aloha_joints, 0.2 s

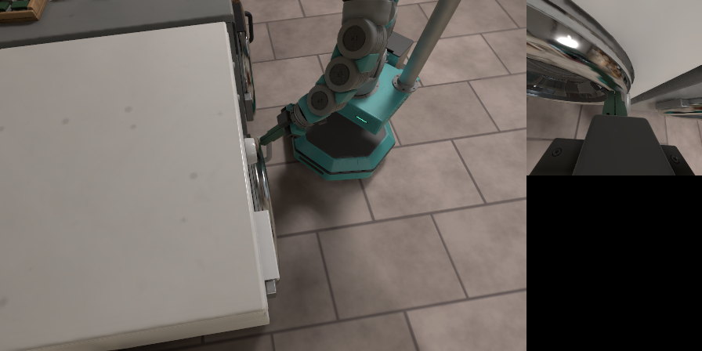R joints -22 2 7 34 103 -18 -65, 504 -30 560, 42 -50 -75, -63 -76 16, 0. Torso joints 201. Camera 861 306 1277, -33 -32 -89, -66 75 -3
[-0.390, 0.038, 0.116, 0.597, 1.797, -0.307, -1.138, 0.00, 0.201]

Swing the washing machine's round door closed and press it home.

[-0.456, 0.028, 0.130, 0.606, 1.819, -0.325, -1.101, 0.50, 0.201]
